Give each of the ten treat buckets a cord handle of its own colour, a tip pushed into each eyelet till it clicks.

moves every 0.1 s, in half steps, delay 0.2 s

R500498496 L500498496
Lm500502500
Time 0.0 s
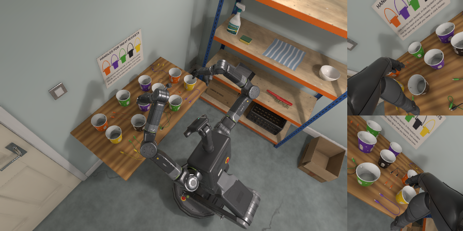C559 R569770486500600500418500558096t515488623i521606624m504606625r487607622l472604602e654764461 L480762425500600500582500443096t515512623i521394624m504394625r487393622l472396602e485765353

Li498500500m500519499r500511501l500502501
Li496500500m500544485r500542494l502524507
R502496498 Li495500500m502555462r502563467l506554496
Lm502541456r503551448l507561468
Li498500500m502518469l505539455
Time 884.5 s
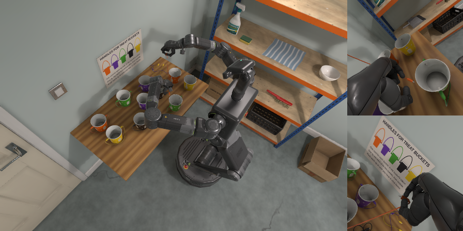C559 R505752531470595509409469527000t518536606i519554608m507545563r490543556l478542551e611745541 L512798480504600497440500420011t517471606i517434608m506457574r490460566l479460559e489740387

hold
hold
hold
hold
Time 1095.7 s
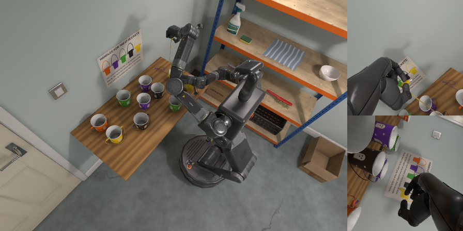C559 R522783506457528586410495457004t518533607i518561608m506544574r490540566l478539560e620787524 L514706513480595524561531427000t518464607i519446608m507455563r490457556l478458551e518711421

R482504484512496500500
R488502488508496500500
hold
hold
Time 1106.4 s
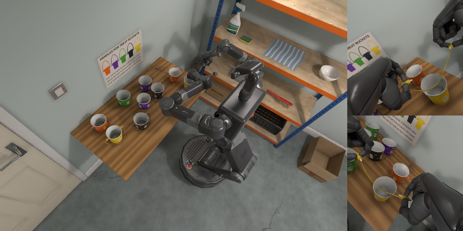C559 R582780537494598482406500534000t518537605i519555608m507545563r490543556l478542551e676770534 L556780503492591541557538427000t517464607i519446608m507455563r490457556l478458551e510758419

hold
hold
L500498498
hold
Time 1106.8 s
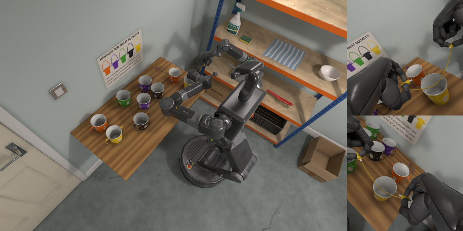C559 R582780537494598483406500534000t518537605i519555608m507545563r490543556l478542551e676770534 L556780503492591540557537427000t517464607i519446608m507455563r490457556l478458551e510758419

R498498498
hold
hold
hold
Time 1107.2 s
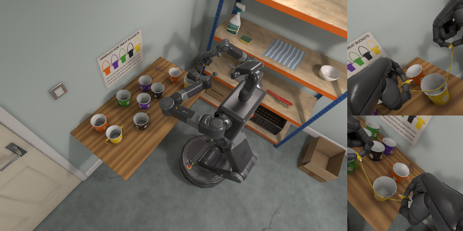C559 R582780537494598483406500534000t518537605i519555608m507545563r490543556l478542551e676770534 L556780503492591540557538427000t517464607i519446608m507455563r490457556l478458551e510758419

hold
hold
hold
hold
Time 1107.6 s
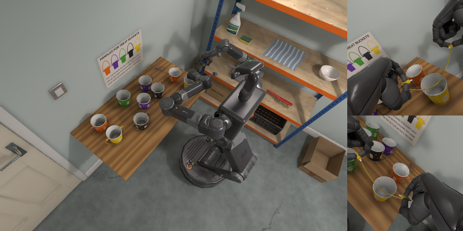C559 R582780537494598483406500534000t518537605i519555608m507545563r490543556l478542551e676770534 L556780503492591540557537427000t517464607i519446608m507455563r490457556l478458551e510758419

hold
hold
hold
Lt502487493
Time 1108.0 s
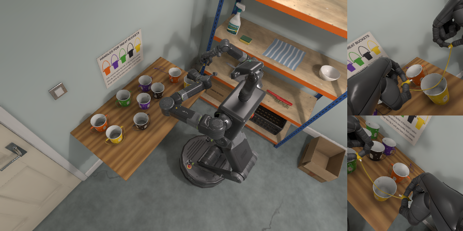C559 R582780537494598483406500534000t518537605i519555608m507545563r490543556l478542551e676770534 L556780503492591540557537427000t517464607i519446608m507455563r490457556l478458551e510758419

hold
hold
hold
hold
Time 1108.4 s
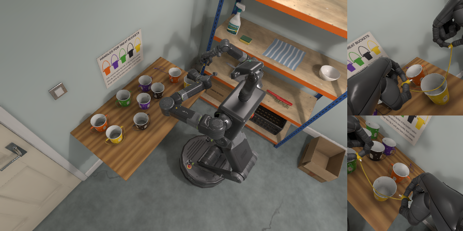C559 R582780537494598483406500534000t518537605i519555608m507545563r490543556l478542551e676770534 L556780503492591540557537427000t518464607i519446608m507455563r490457556l478458551e510758419

hold
hold
hold
Ri503487492m500500499l500500499
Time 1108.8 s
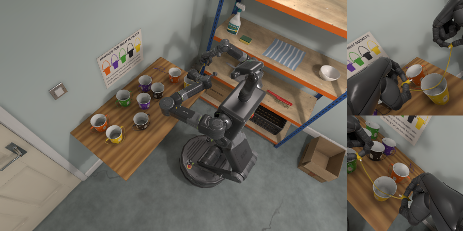C559 R582780537494598483406500534000t518537605i519555608m507545563r490543556l478542551e676770534 L556780503492591540557537427000t518464607i519446608m507455563r490457556l478458551e510758419

R500500496500502500500 L500500498
R502512496500506500500 L500514496502496500500
R502532498502510500500 L500532496502492498500
R504560498504518498500 L502560494502484498500e516536508
R504584500506524496500 L502582496502478498500e522548512
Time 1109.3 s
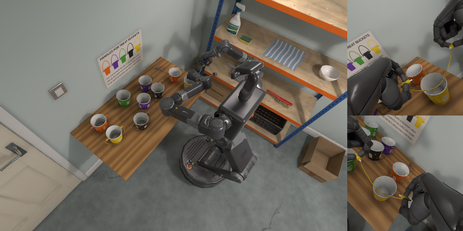C559 R582782537493598483407500537000t518537605i519555608m507545562r490543556l478542551e676771533 L556782503492591541558538428000t518464607i519446608m507455563r490457556l478458551e510759419

R498592502506528496500 L498592500502476498500e526554512
R488590506506526498500 L488590506502478498500e524552508
R470574515504522500500 L472574518502482500500
R458560523502516498500 L462560529502486500500
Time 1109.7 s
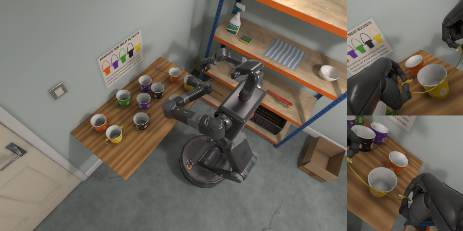C559 R582799538493599487414501551000t518537605i519555608m507545562r490543556l478542551e681774530 L556798503487591540568537437000t518464607i519446608m507455563r490457556l478458551e514768421

R452546525502512498500 L459546533500488500500
R454540523502508500500 L461540533500492500500
R464536517 L470536525
R476532510 L480532514e504506500
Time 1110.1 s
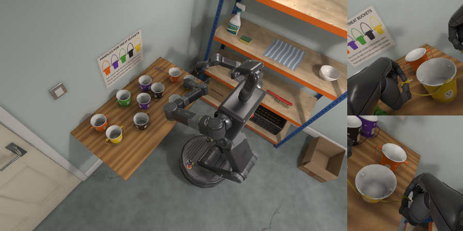C559 R574811542493599489420501560000t518537605i519555608m507545562r490543556l478542551e674783528 L549810509484591539574537444000t518464607i519446608m507455563r490457556l478458551e517774421

R488528504 L492530506
R496526500 L496526500
R500522498 L500522498
R502514496 L500512498
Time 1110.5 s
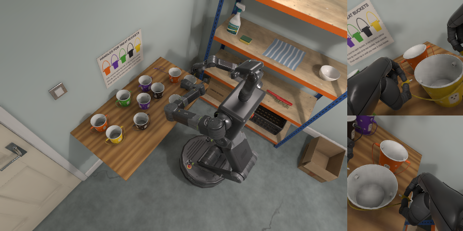C559 R570817545492599489421500561000t518537605i519555608m507545562r490543556l478542551e669788527 L545817512483590539574538445000t518464607i519446608m507455563r490457556l478458551e518776421

R500504496 L500506498
hold
hold
hold
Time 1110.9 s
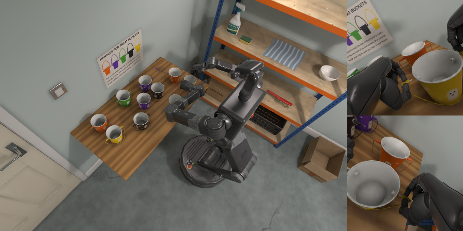C559 R570820545492599490421500561000t518537605i519555608m507545562r490543556l478542551e670789526 L545820512483590539574538445000t518464607i519446608m507455563r490457556l478458551e519778420

hold
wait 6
R498498494 L502498500
R496498490 L504500502
R494498488 L506500502
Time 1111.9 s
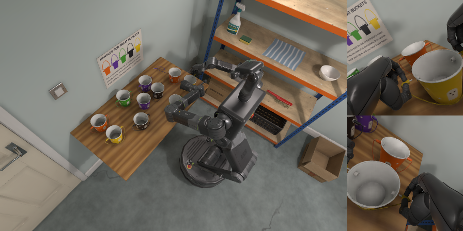C559 R570820545492599490421500561000t518537605i519555608m507545562r490543556l478542551e670789526 L545820512483590539574538445000t518464607i519446608m507455563r490457556l478458551e519778420

R496496490 L506500502
R496496492
L502498500
L502498502
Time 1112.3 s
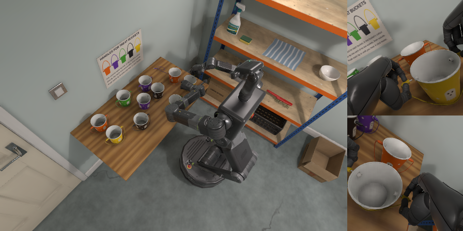C559 R569820543492599490421500561000t518537605i519555608m507545562r490543556l478542551e669790526 L546820513483590539574538445000t518464607i519446608m507455563r490457556l478458551e520779421

L504498504
hold
L502498502
hold
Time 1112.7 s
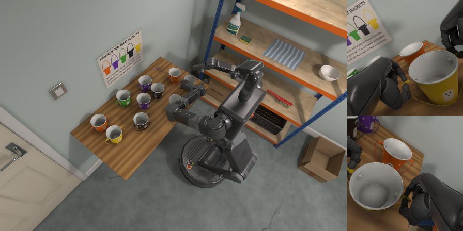C559 R569820543492599490421500561000t518537605i519555608m507545562r490543556l478542551e668790526 L547820514483590539574538445000t518464607i519446608m507455563r490457556l478458551e520779422

hold
R502498500
R502500502 L500496496
R502502502
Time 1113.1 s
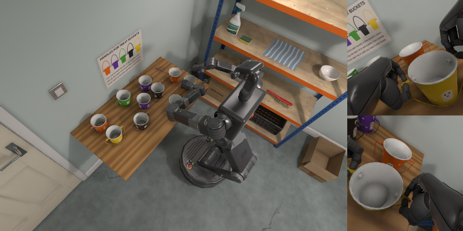C559 R569820543492599490421500561000t518537605i519555608m507545562r490543556l478542551e668790526 L547820514483590539574538445000t518464607i519446608m507455563r490457556l478458551e520779422

R502502500
hold
hold
hold
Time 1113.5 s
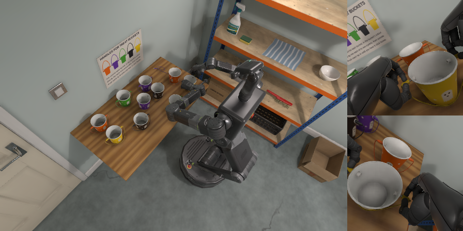C559 R569821544492599490421500561000t518537605i519555608m507545562r490543556l478542551e669790526 L547820514483590539574538445000t518464607i519446608m507455563r490457556l478458551e520779422

R500498494
R498500492
R498500492
R498498494
R498496494
R496498492
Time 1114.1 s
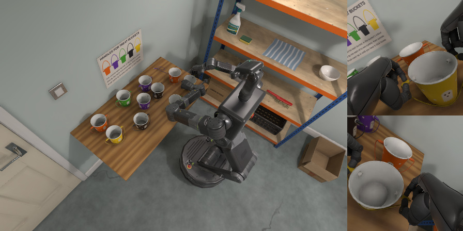C559 R569821543492599490421500561000t518537606i519555608m507545562r490543556l478542551e669790526 L547820514483590539574538445000t518464607i519446608m507455563r490457556l478458551e520779422

hold
L502498498
hold
hold
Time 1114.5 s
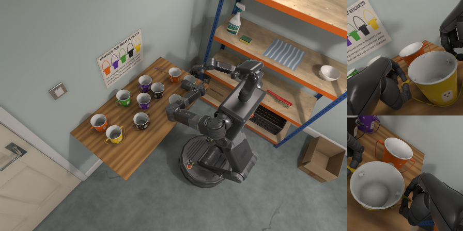C559 R568821542492599490421500561000t518537605i519556608m507545562r490543556l478542551e668790526 L546820514483590539574538445000t518464607i519446608m507455563r490457556l478458551e520779422

R500496496500504500500t502516491i504484489 L502498498500496500500t503485492i504517486
R498496494500506500500 L502496500500494500500t503484491i504518485
R496496492 L504496502
R496498490i504483489 L506496506
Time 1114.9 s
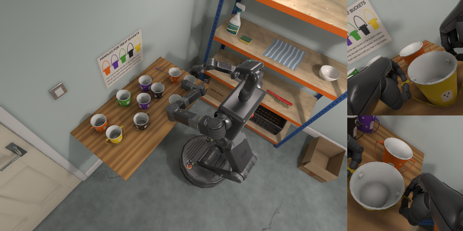C559 R568821542492599490422500562000t518537605i519556608m507545562r490543556l478542551e668790526 L547820514483590539575538446000t518464607i519446608m507455563r490457556l478458551e521779422

R494496488 L508498508
R492498484 L508498508e508494514
R490498482 L510498510
R492498484 L510496510
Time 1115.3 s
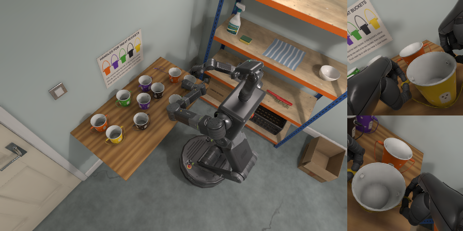C559 R568821542492599490422500563000t516537606i519555608m507545562r490543556l478542551e667791525 L547820515482591539576538447000t518464606i519446608m507455563r490457556l478458551e522779424

R494498486
R494498488
R496498490 L506496502
R498498492 L504496500
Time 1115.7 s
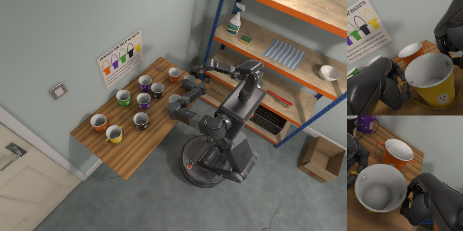C559 R567821541492599490423500563000t516538605i519556608m507545562r490543556l478542551e666792525 L548820516482591538576538447000t517464606i519446608m507455563r490457556l478458551e523779425

hold
hold
hold
hold
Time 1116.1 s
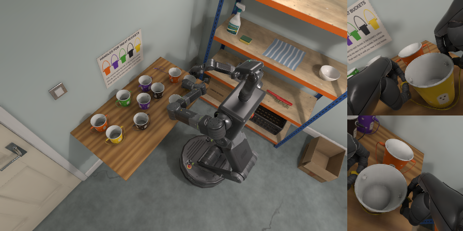C559 R567821541492599490422500563000t516538605i519555608m507545562r490543556l478542551e667791525 L548820516482590539576538447000t518464606i519446608m507455563r490457556l478458551e522779425

hold
hold
hold
hold
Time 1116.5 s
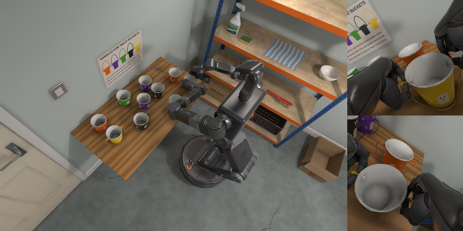C559 R567821541492599490422500563000t516538605i519555608m507545562r490543556l478542551e667791525 L548820516482590539576538447000t518464606i519446608m507455563r490457556l478458551e522779425

hold
hold
hold
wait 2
Rt505516491i504483488
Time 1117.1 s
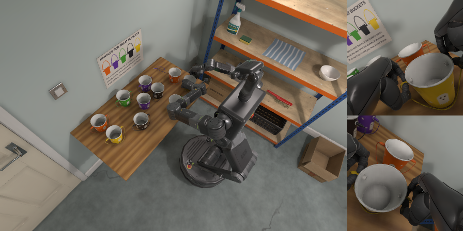C559 R567821541492599490422500563000t516538605i519555608m507545562r490543556l478542551e667791525 L548820516482590539576538447000t518464606i519446608m507455563r490457556l478458551e522779425

hold
Rt504517490
hold
hold
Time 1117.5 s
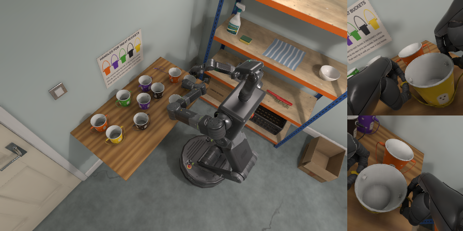C559 R567821541492599490422500563000t516537605i519555608m507545562r490543556l478542551e667791525 L548820516482590539576538447000t518464606i519446608m507455563r490457556l478458551e522779425

hold
hold
hold
hold
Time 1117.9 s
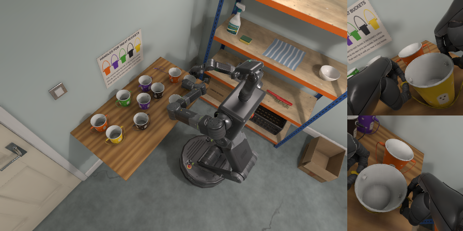C559 R567821541492599490422500563000t516538605i519556608m507545562r490543556l478542551e667791525 L548820516482590539576538447000t518464606i519446608m507455563r490457556l478458551e522779425

Lt503485493
hold
hold
hold
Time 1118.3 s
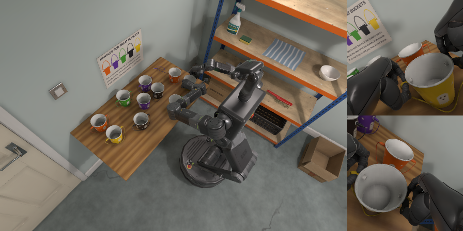C559 R567821541492599490422500563000t516538605i519556608m507545562r490543556l478542551e667791525 L548820516482590539576538447000t518464606i519446608m507455563r490457556l478458551e522779425

hold
hold
hold
hold
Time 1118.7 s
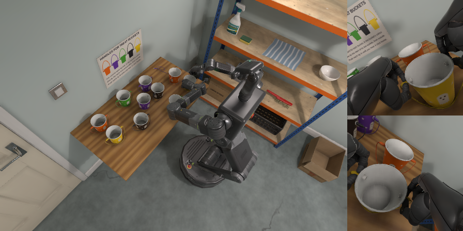C559 R567821541492599490422500563000t516538605i519556608m507545562r490543556l478542551e667791525 L548820516482590539576538447000t518464606i519446608m507455563r490457556l478458551e522779425

hold
hold
hold
hold
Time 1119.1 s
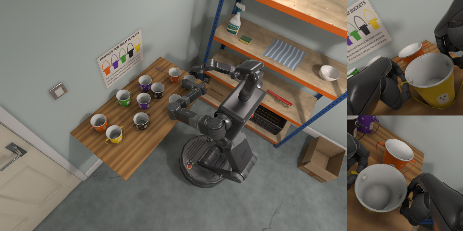C559 R567821541492599490422500563000t516538605i519556608m507545562r490543556l478542551e667791525 L548820516482590539576538447000t518464606i519446608m507455563r490457556l478458551e522779425

hold
hold
hold
hold
hold
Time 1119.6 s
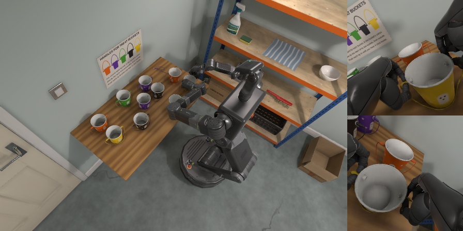C559 R567821541492599490422500563000t516538605i519556608m507545562r490543556l478542551e667791525 L548820516482590539576538447000t518464606i519446608m507455563r490457556l478458551e522779425

hold
hold
hold
hold
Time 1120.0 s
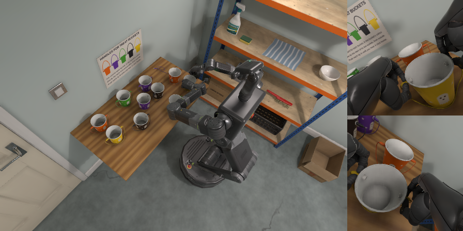C559 R567821541492599490422500563000t516538605i519556608m507545562r490543556l478542551e667791525 L548820516482590539576538447000t518464606i519446608m507455563r490457556l478458551e522779425

Rt504516491i504483489 Li504517487
Rt502508496i502491495 Lt501493497i502509494
Rt500499500i500499500 Lt500501500i500501500
Ri500501500 Li500499500
Rt500498500i499502500 Lt500502500i499498500
Rt501498500i500502499 Lt501502500i500498499
Rt501497500i500503500 Lt501504500i500497500
